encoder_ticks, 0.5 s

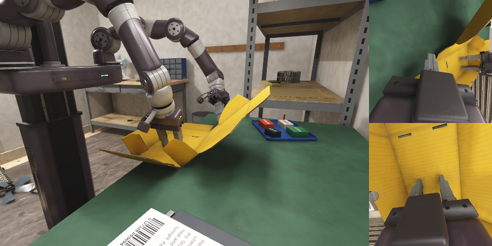R joints -14 67 2 86 -135 -29 60, 496 -1 879, -2 35 -94, 100 6 0, 43. L joints 23 74 8 65 -114 -54 91, 590 234 908, 34 -66 -67, -37 -75 55, 0. Torso joints 808. Base. Camera 796 -506 1126, -43 85 -29, 90 44 -2
1891,2808,2075,3021,515,1718,2728,43,2309,2887,2137,2784,753,1434,3084,0,808,0,0,2048

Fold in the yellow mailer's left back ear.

1891,2821,2077,3012,522,1718,2724,44,2215,2755,2229,2930,913,1603,2966,0,808,0,0,2048
